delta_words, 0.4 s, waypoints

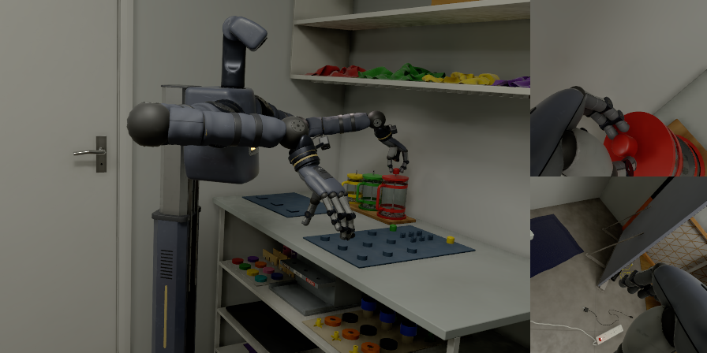R 154 325 1170, 0 100 0, 74 0 -67, 96, tips 15 -12 123, 21 106 124, 4 106 125, -13 107 122, -28 104 102. L 546 356 2190, 0 100 0, -94 0 -34, 28, tips 15 -26 124, 24 -69 125, 6 -68 124, -10 -41 58, -22 -41 52. Base. Camera 565, 1 19 98, 100 -5 0

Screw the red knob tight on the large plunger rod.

R away 1 tipaway 0 L right 1 ccw 50 open 3t500502500i500499500m500498501r500500505l501503505 B500500500
